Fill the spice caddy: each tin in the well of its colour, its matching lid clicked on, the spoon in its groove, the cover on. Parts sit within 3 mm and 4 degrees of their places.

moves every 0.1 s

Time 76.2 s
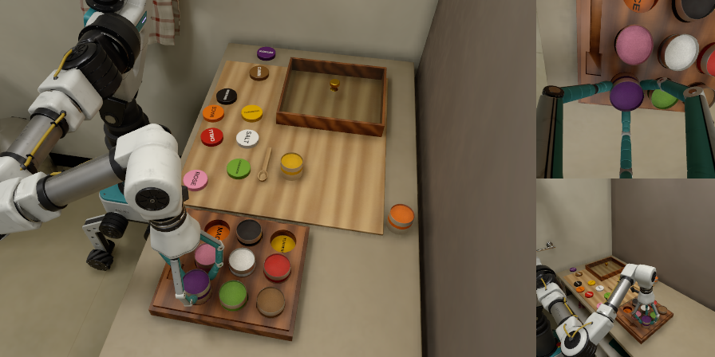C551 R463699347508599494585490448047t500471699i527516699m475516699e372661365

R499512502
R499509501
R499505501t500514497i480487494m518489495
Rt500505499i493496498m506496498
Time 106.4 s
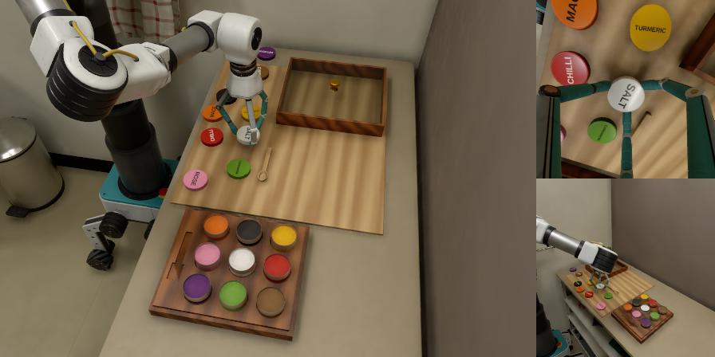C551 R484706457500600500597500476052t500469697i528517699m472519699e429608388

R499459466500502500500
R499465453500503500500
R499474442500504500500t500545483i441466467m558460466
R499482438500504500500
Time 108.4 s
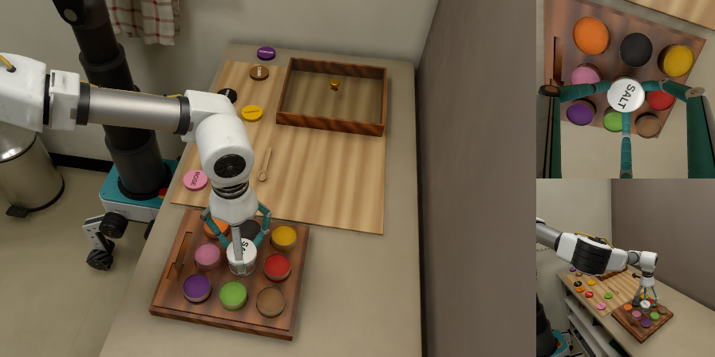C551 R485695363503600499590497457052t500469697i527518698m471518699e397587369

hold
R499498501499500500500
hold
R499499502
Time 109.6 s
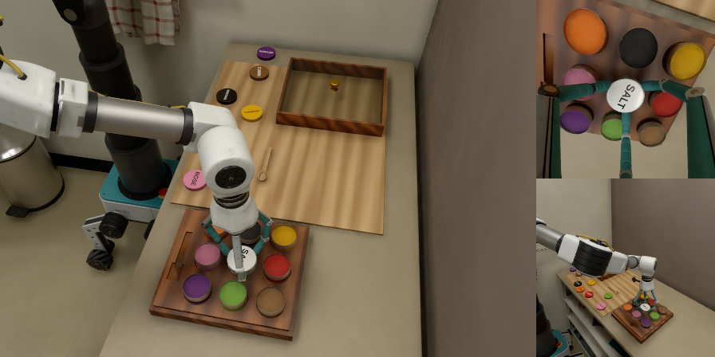C551 R485702362503600498590496457052t500468697i526517698m471518699e399590370

hold
R498512501t500547481i444466469m559465468
R498506501
R498499501501500501500t500536488i456473480m547473479
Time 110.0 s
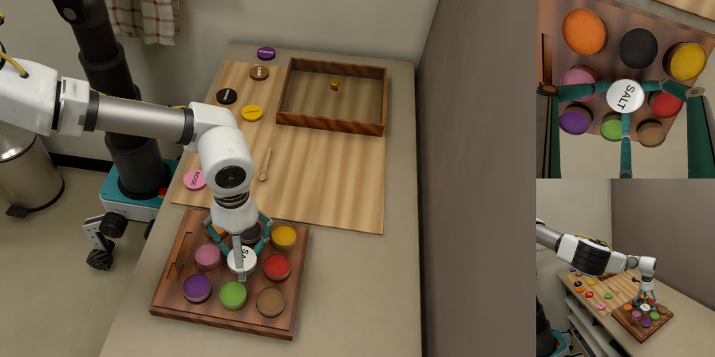C551 R485702363503600498590496457052t500468697i526517698m471518699e399590370

R499497501t500512498i484490496m517489496
R499497501t500499501i500499500m499499500
Rt500498501i501500500m499500500
Rt500499500i500501500m499501500
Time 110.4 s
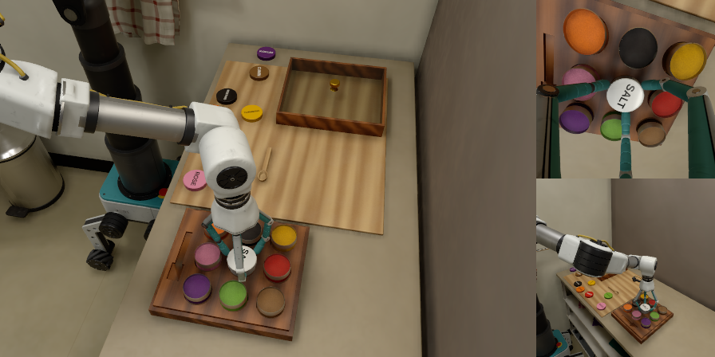C551 R485701362502600498590497457057t500465698i529518698m469518699e399590370

Rt500499500i500501500m499500500
Rm499500500
Rt500499500
hold
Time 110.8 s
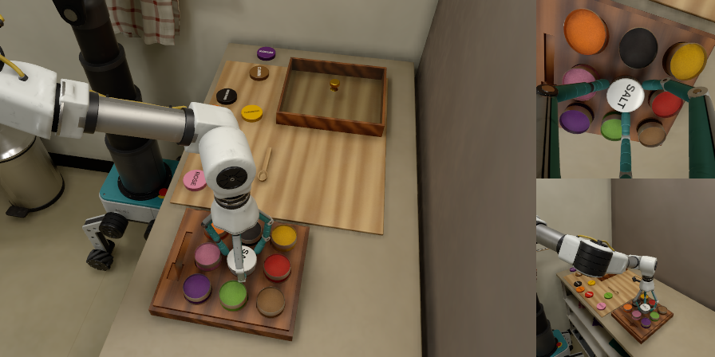C551 R485701362502600498590497457059t500464698i529519698m468519699e399590370

Rt500500499
R498491503t500497500i505502500m497502500
R497480505t500496501i506502500m496502500
R491476517t500496502i506501501
R483482534t500497501
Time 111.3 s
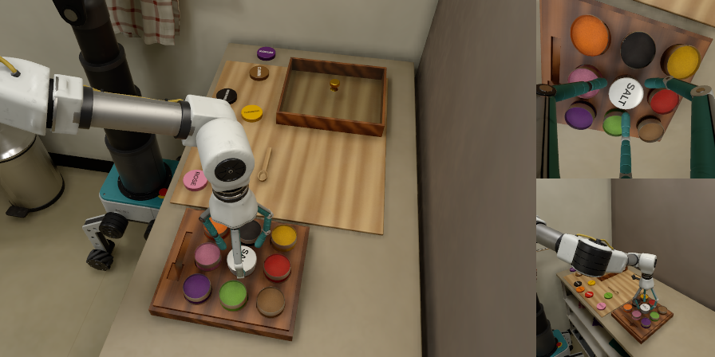C551 R484697364503600498590497457068t500460699i535521699m464521699e397588369

R474491550t500498501
R470497559
R469498561501500501500e484494497
R468499562
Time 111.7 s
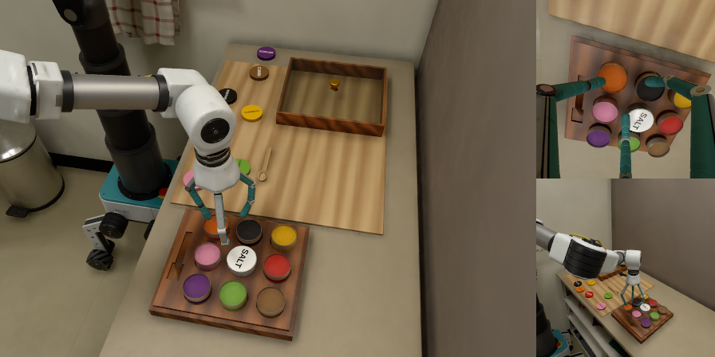C551 R476695379503600498590497457071t500458699i536521699m464521699e390586367

R469499562
R468501562501500501500
R468503561
R469505560501500501500
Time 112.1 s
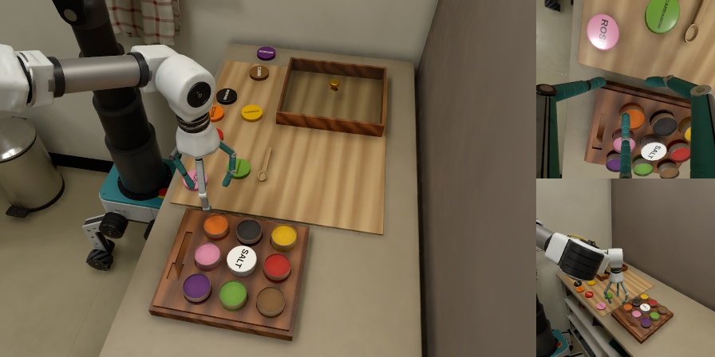C551 R464695403502600499590498457071t500458699i536521699m464521699e387586367

R472509556
R476514549501500501500
R481519537
R487523525
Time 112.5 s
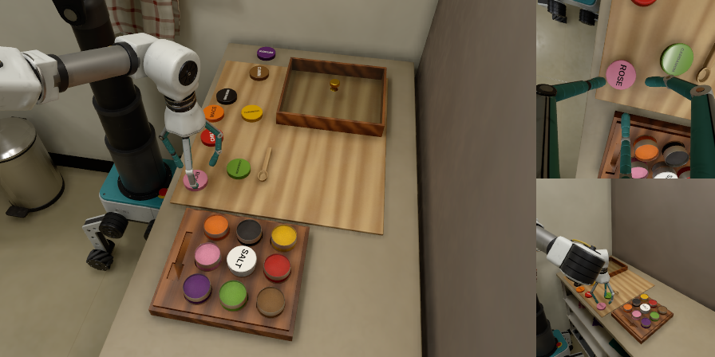C551 R455700420501600499590499457071t500458699i536521699m464521699e389591368

R493521513
hold
R498505502
hold
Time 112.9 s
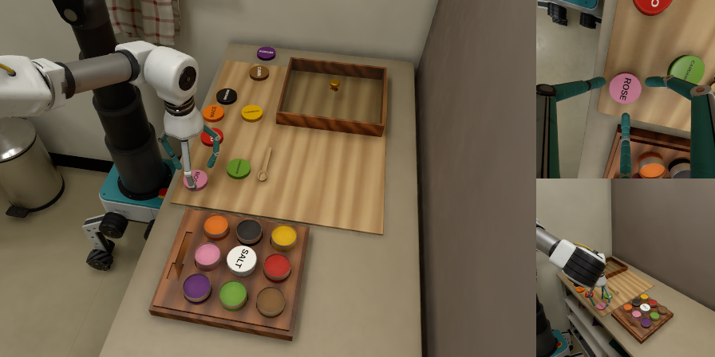C551 R453706423500600500590500457071t500458699i536521699m464521699e391594369

hold
hold
R500506501
R500513500e503502501
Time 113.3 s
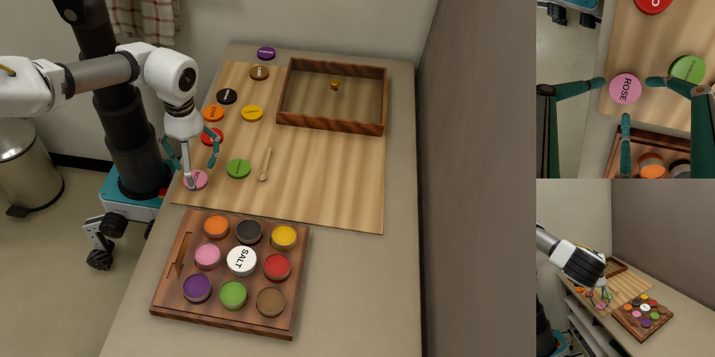C551 R453707423500600500590500457071t500458699i536521699m464521699e391594369

R500517500
R500516500
R499510501
hold
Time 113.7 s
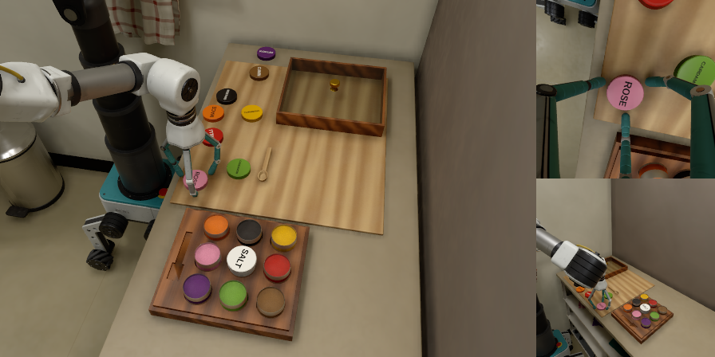C551 R453712422500600500590500457071t500458699i536521699m464521699e392596370

R499500502
Rt500503500i498499500m502499500
Rt500508500i493496500m507496500
Rt500501500i499499500m501499500
Rt500513498i483490497m517490497
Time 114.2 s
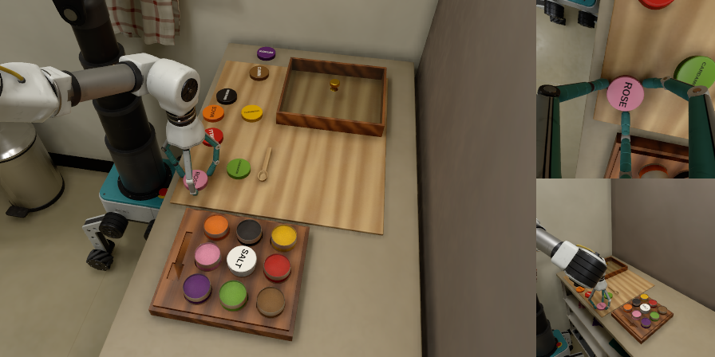C551 R453712422500600500590500457061t500463700i532518699m468519699e392596370

Rt500503500i498499500m501499500
Rt500502500i498499500m501499500
Rt500521495i474485493m525485493
R499500501t500539487i452472479m548472479
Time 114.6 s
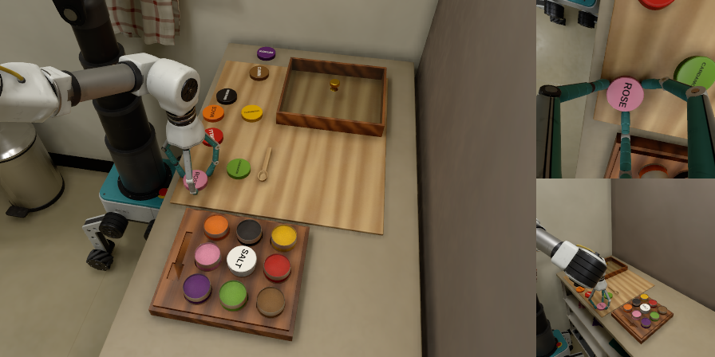C551 R453712423500600500590500457055t500466699i529517699m471517699e392596370

Rt500550479i440465466m560466467
Rt500548480
R500499501t500546482i442463467
Ri442461466m559465467
R500498501
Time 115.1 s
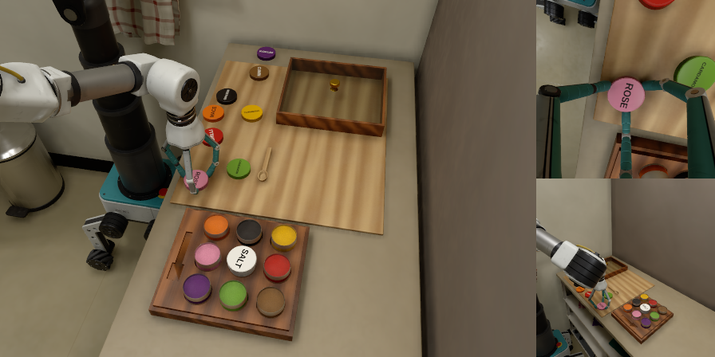C551 R453712422501600500590499457052t500469697i528519699m472517699e392596370

R499489501
R499479500500499500500
R501466493500498500500
R503459484500496500500
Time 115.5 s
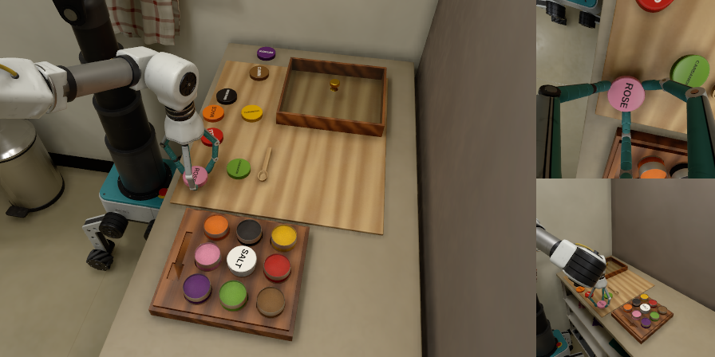C551 R454707422501600500591499458052t500469697i528518699m472518699e391594369

R506458470499495500500
R509463457499493500500
R511473447499492500500
R513482441500491499500
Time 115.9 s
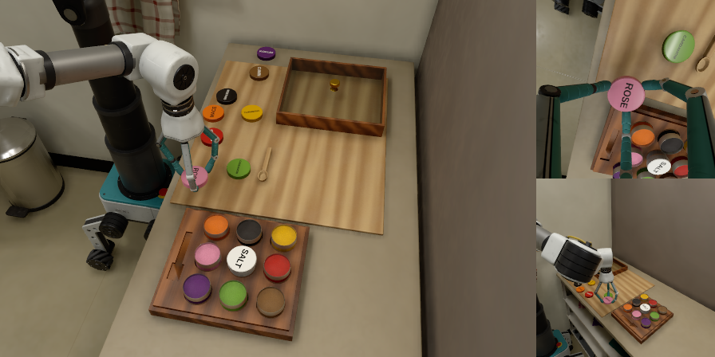C551 R457694409501600499594499465052t500469697i528518699m472518699e384585367

R514490438500491499500
R514495437499491499500
R514497438499492499500
R513499440499492499500
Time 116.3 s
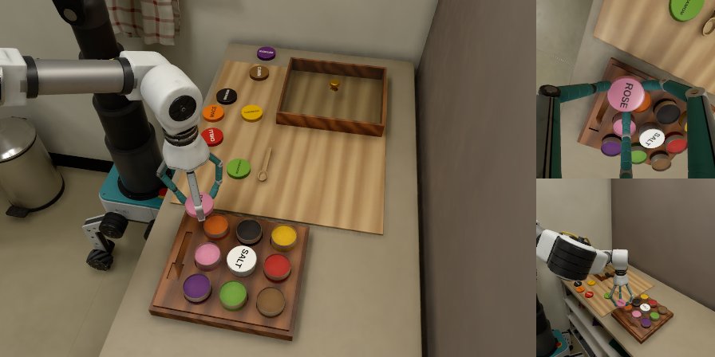C551 R462692387502600500597498475052t500469697i528518699m472518699e380581366

R511501445499493499500
R510503452499494499500
R508507464499496499500
R506509474499497500500t500545483i442461465m559466467
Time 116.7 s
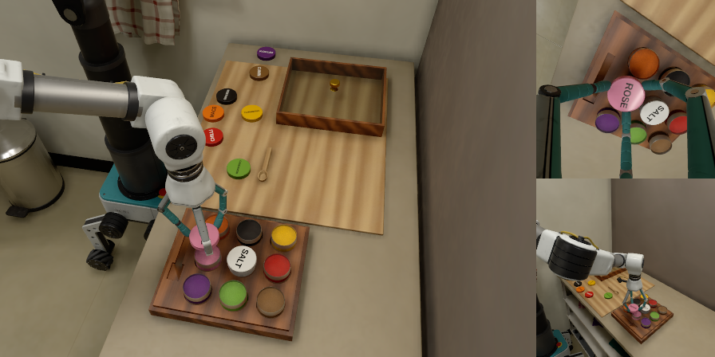C551 R466693369503600500598497482052t500469697i528518699m472518699e380581366

R503508486
Re505499500
Ri442462466
hold
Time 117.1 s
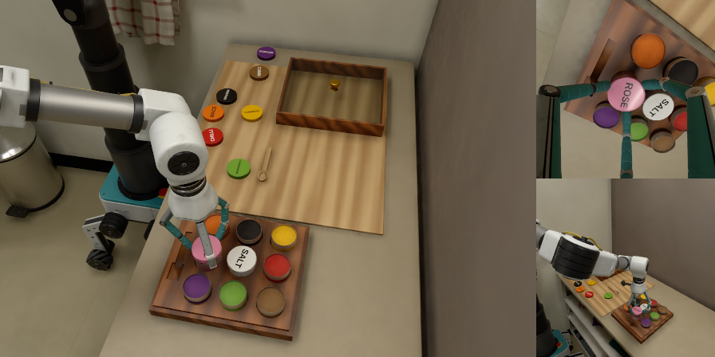C551 R467696365503600499599497483052t500469698i529518699m473518698e382582366

hold
hold
R498502501
R498506501
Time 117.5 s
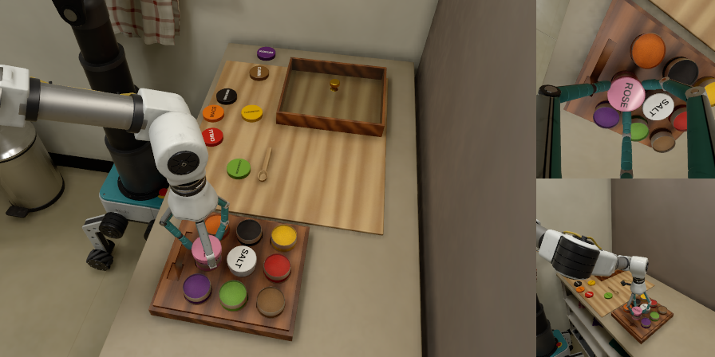C551 R467696365503600499599497483052t500469698i529518699m473518698e382581366

R498511501
R499513501
R499515501
R499515501
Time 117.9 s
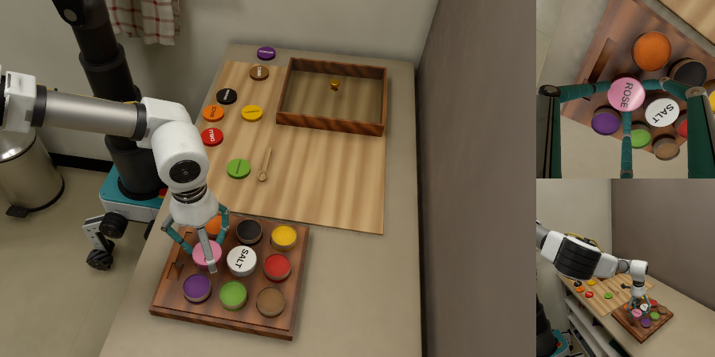C551 R467701365503600499599497483052t500468698i529518699m473518698e384583366

R499514502
R498515502
R499515502t500547482i441465468m556465469
R498513502
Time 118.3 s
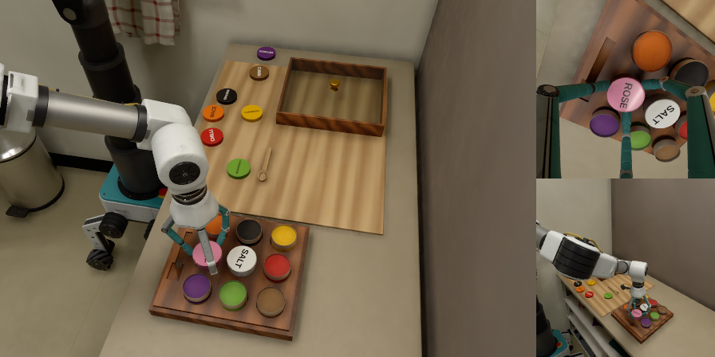C551 R467702365503600499599496483052t500467697i529517698m473517698e385584367

R498506502
R498499502t500537488i454473479m545473480
R498498502t500512497i483490496m516490496
R498498502500500500500t500499500i500499500m500499500
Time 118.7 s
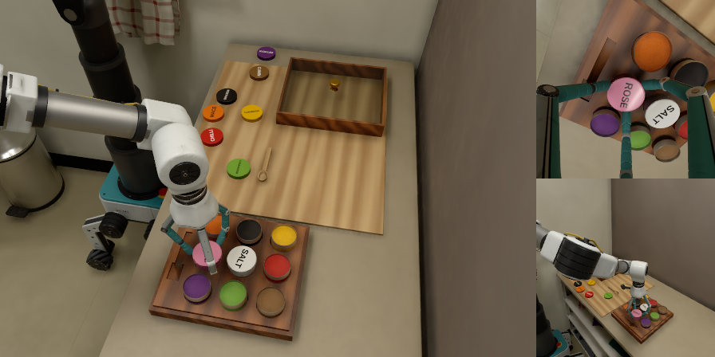C551 R467702365503600499599497484054t500467697i529518699m472518698e384584367

R498498502t500498500i501500500m499500500
Rt500498500i501500500m499500500
Rt500498500i501500500m499500500
Rt500497500i502500500m498501500
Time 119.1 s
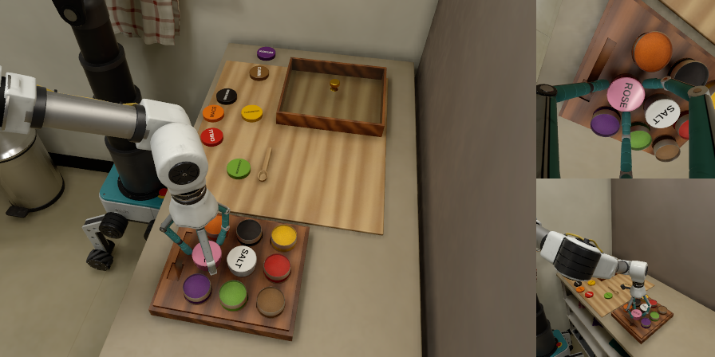C551 R467702365503600499599497484059t500464697i532519699m470519698e384583366

Rt500498500
Rt500501500
Rt500499501i502501500m498501500
R500491503t500497502i503502501m496501501
R501480506t500496502m496501501
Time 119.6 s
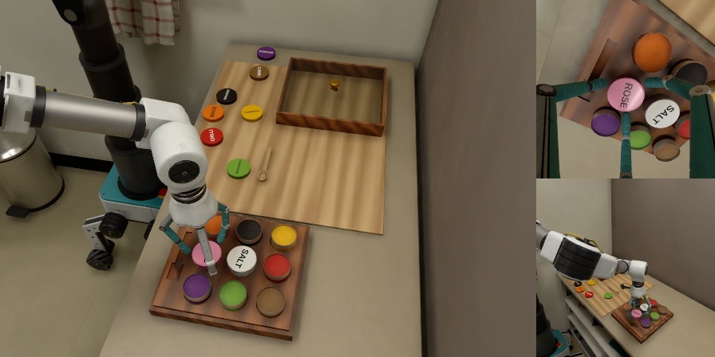C551 R467700365503600499599497484066t500461699i535520699m466520699e383583366

R503476518500502500500t500497501m497501501
R506482537500504501500
R510491555500505501500
R513496565500506501500
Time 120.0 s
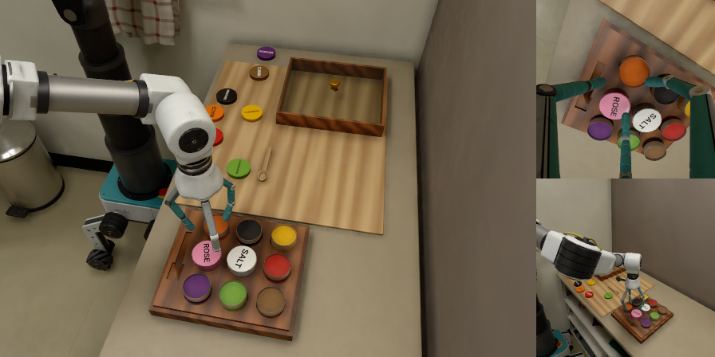C551 R469695378502600499598497479070t500459699i536521700m464521700e384583366

R513498567500507501500
R512499568501508501500e525511504
R512499568501508500500e529512506
R512500567501508500500
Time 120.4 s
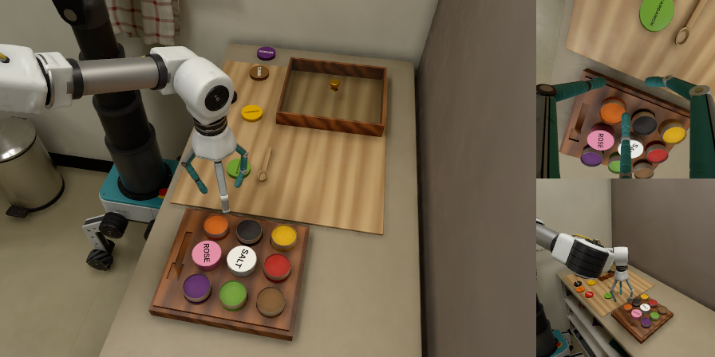C551 R474695401502600499595498470070t500459699i536521700m464521700e393587368

R512502567500508501500
R512505566500507501500
R512509562501507501500
R510513554501505500500
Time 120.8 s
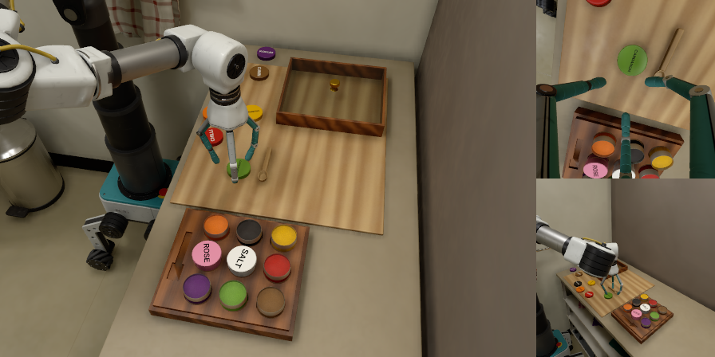C551 R478697423500600499593500462070t500459699i536521700m464521700e405594372

R507518541501504500500e524518513
R504523527500503500500e517516511
R501521515e510511507
hold
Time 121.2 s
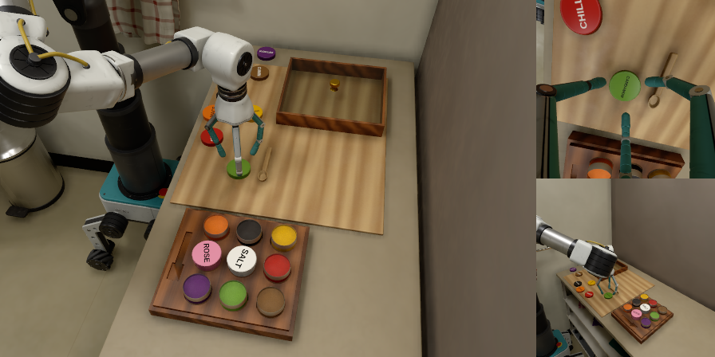C551 R479705432500600499591500459070t500459699i536521700m464521700e413601377

R499504502
hold
hold
R500507501
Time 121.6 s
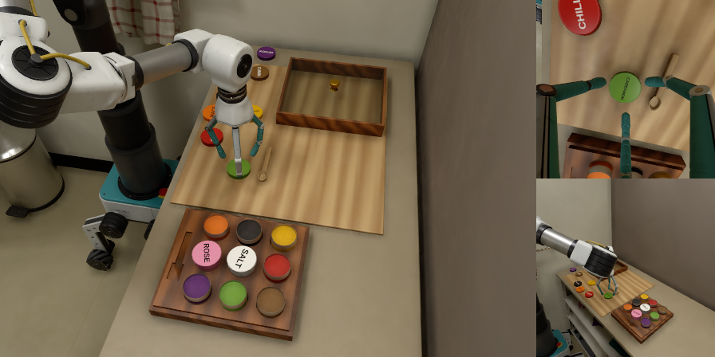C551 R479705432500600500591500459070t500459699i536521700m464521700e413601377

R499514501
R499519501
R499517501
R499511501
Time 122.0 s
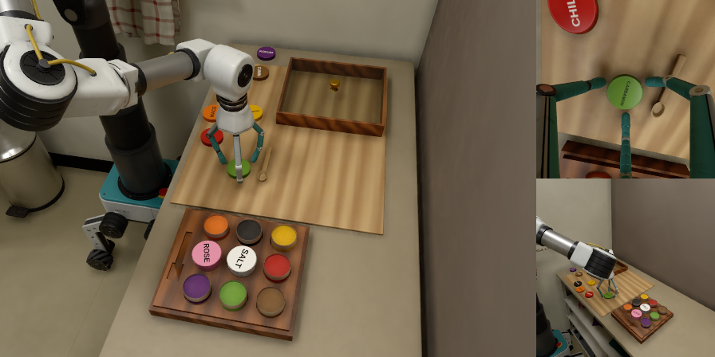C551 R479712432500600500591500459070t500459699i536521700m464521700e414604378

R499505501
hold
Rt500502500i497499500m502498500
Rt500508500i493496500m507496500
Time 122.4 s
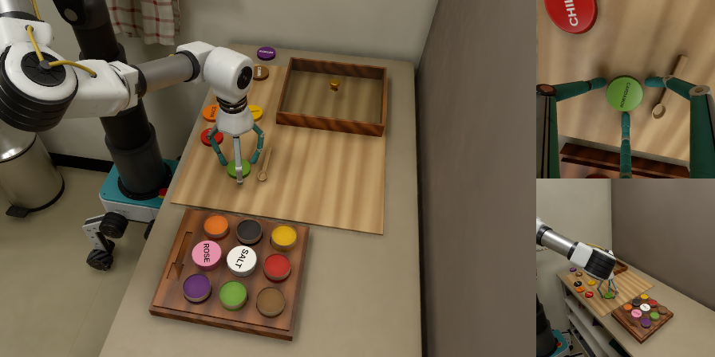C551 R479712432500600500591500459068t500460699i535520700m465520700e414604379

Rt500504500i494497499m506497499
R499500501t500520496i474485493m525485493
Rt500537488i454473481m546473481
Rt500550480i440465468m560466468
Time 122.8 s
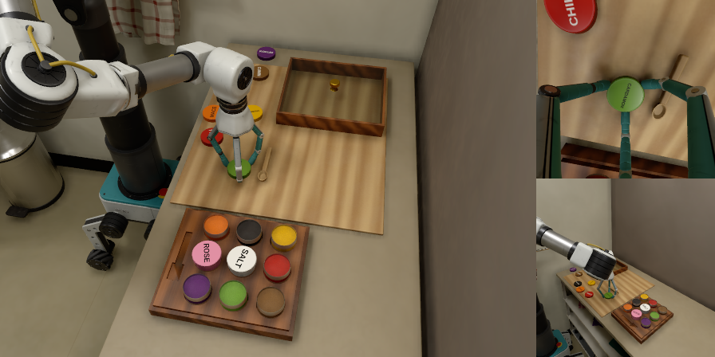C551 R479712432500600500591500459053t500468698i529517699m471517698e414604379

Rt500548481
Rt500546482i440465467
Rt500544483m559465467
Ri440465467
R499497501
R499488501500501500500
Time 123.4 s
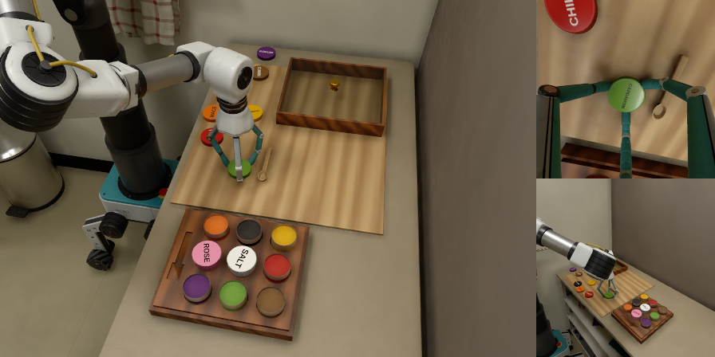C551 R479712432500600500591500459052t500469697i529517698m472517698e414604379

R499477499
R500464491500502500500
R500457480500503500500i439466467
R500458464500504500500e478470483
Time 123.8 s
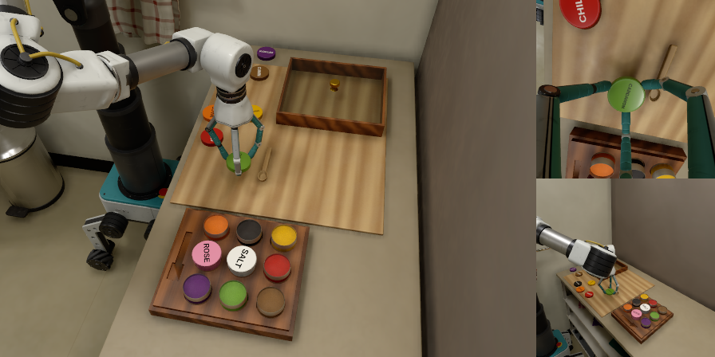C551 R479701428500600500590500456052t500469697i529517698m471517698e411600376

R500464450500505499500
R500475440499505500500
R500484435499506500500m560466467
R500491433499506500500
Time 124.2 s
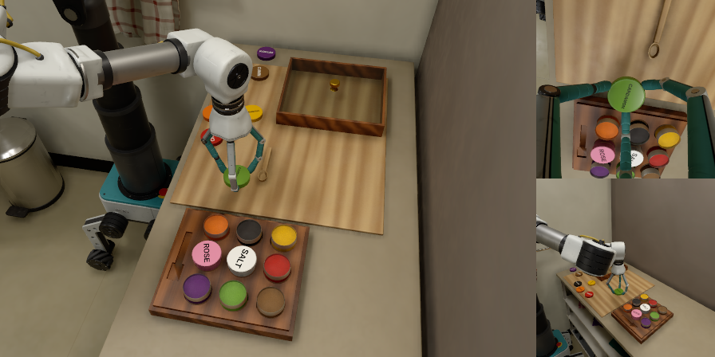C551 R480693407501600499587499451052t500469697i528518698m471517698e402591371

R500495432499507499500
R500497432499507499500
R500497432499507499500
R500498432499506499500t500544484m561467467e491492497
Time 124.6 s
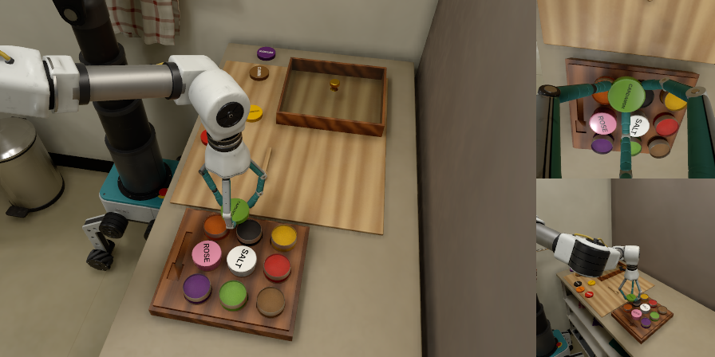C551 R480692383501600499583498444052t500469697i528518698m471517698e395587368

R501498432499506499500e495492498
R501499432499506499500
R500500435499506499500
R500501441499505500500i438467466
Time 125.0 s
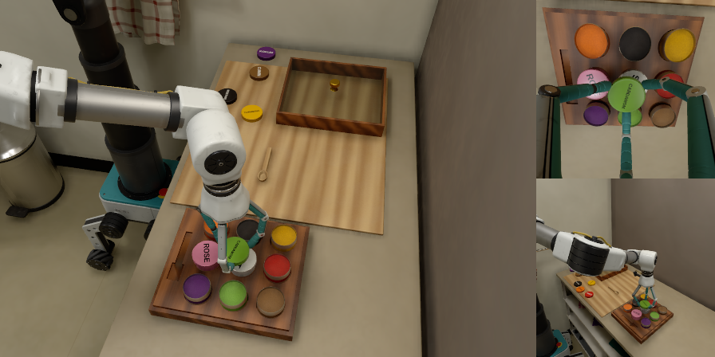C551 R481692359502600499578497438052t500469697i529517698m472518698e394585368

R500503448499504500500
R500506460499503500500
R499509470
R499507484499501499500
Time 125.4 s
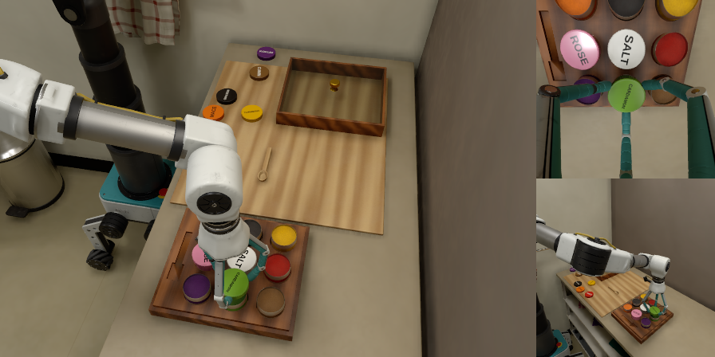C551 R481695345502600498576497435052t500470697i528518698m471518698e396587369

hold
hold
hold
hold
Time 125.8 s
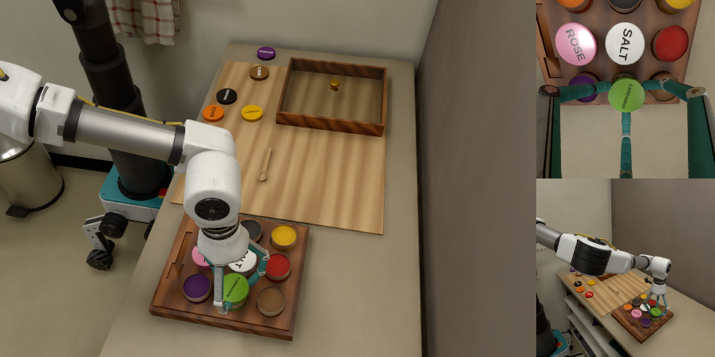C551 R481696344503600498576496435052t500470697i528518698m471518698e397587369

R498502502
R497506503
R497511503
R498514502t500543484m562467466
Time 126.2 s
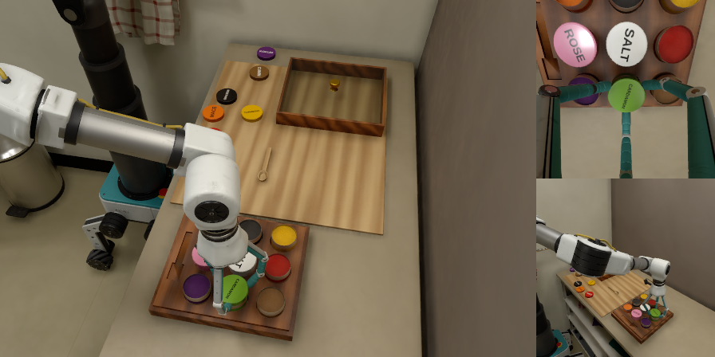C551 R481699344503600498576496435052t500470697i528518698m471518698e397588369

R499516502
R499516501
R499514502
R499515502
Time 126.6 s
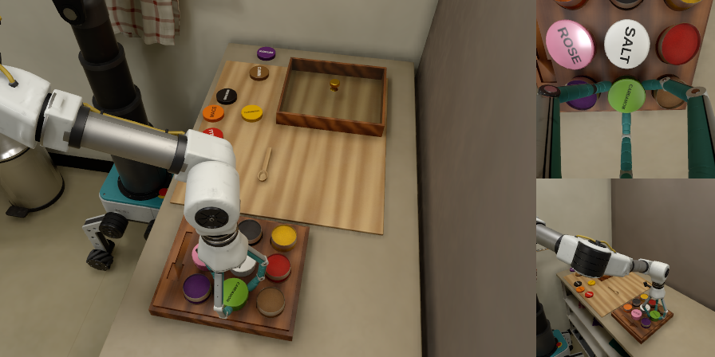C551 R481702344503600497576496435052t500470697i528518698m472518698e398590370

R499515502t500545482i441465468m558465468
R499513501
R499506501
R499499501t500534489i454472480m546473480
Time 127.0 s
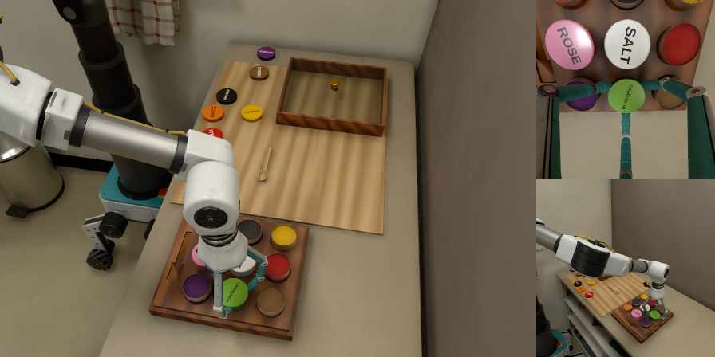C551 R481702344503600497576496435052t500470696i528518698m471518698e399590370

R499498501t500512497i483490496m517490496
R499497501t500499500i500500501m500500501
Rt500499500i501501500m499501500
Rt500499500i501501500m499501500
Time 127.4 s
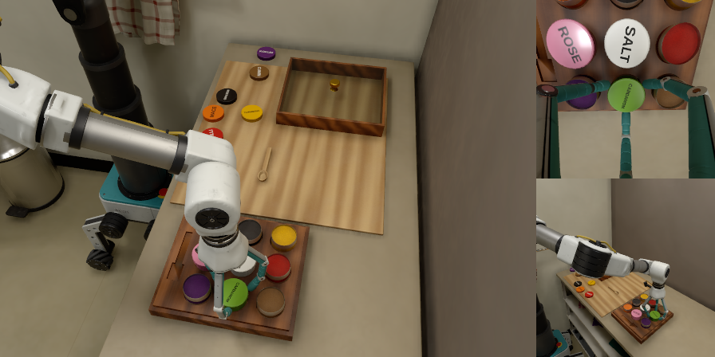C551 R481702344503600497576496435058t500467697i531519699m469519699e398590369

Rt500499500i501501500m499501500
Rt500498500i501501500m498501500
hold
hold
Rt500498501i502500500m498500500
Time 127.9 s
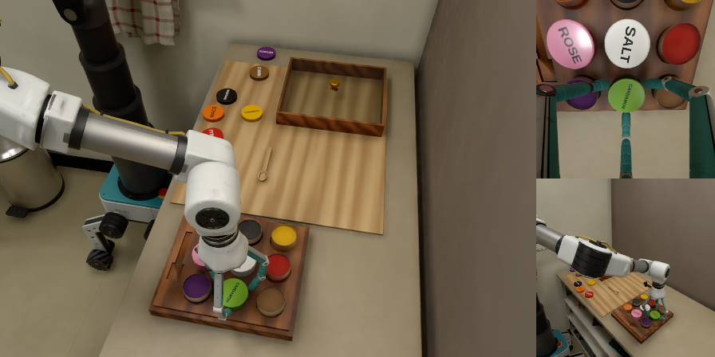C551 R481702344503600498576496435061t500465697i532520699m467520699e398590369

R499498503t500497502
Rt500496502i502500500
hold
Rm499501501
Rt500499501i501500501
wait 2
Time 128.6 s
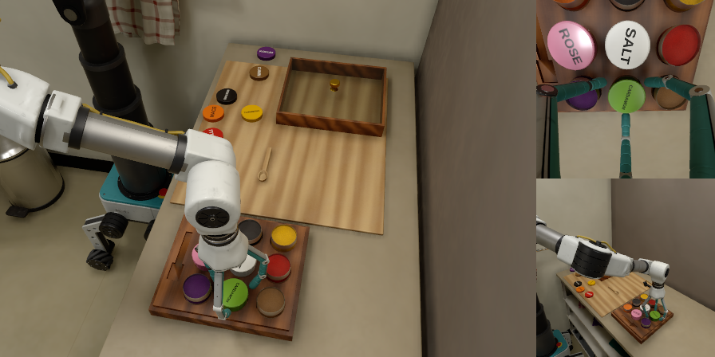C551 R481702345503600498576496435068t500459700i535520700m465521700e397590369

R498486505t500499500i501501500m499500500
R497475511e494488496
R494475529500500500500
R491485548
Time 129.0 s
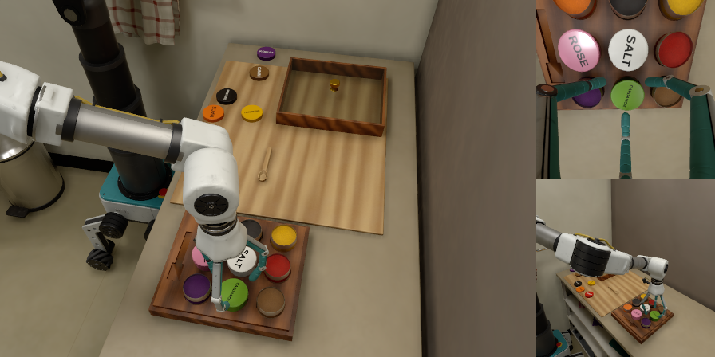C551 R480696348503600497576496435070t500459700i536521700m464521700e395586368

R489494562501499501500
R488498567
R487499569501499501500
R487499569
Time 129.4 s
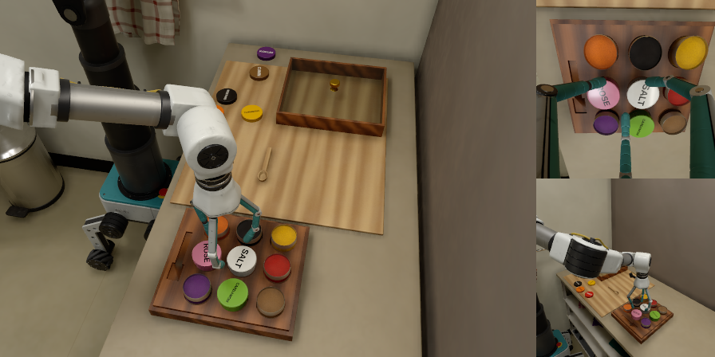C551 R477695366502600498577497436070t500459700i536521700m464521700e390585367

R487499569501498500500
R488499569
R488499569501498500500e506503501
R488499570501498501500e510506502
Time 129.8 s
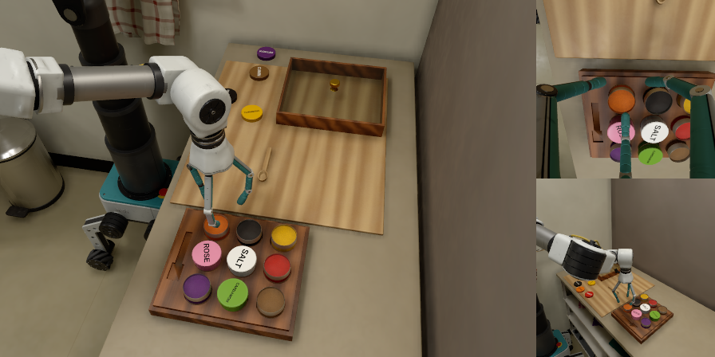C551 R472695393502600498578497437070t500459700i536521700m464521700e390587368

R488499569e512509503
R488499569501498501500e515514505
R487499569e518515506
R487499569500498501500e523516508
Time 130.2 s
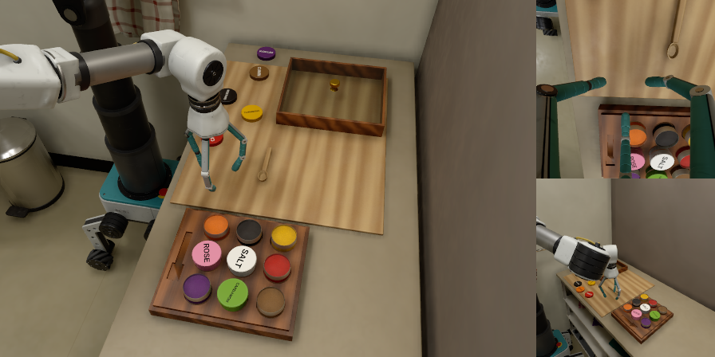C551 R469695413501600499579498439070t500459700i536521700m464521700e396591369

R487500569
R488501568501498500500
R488504567
R488506565501499500500
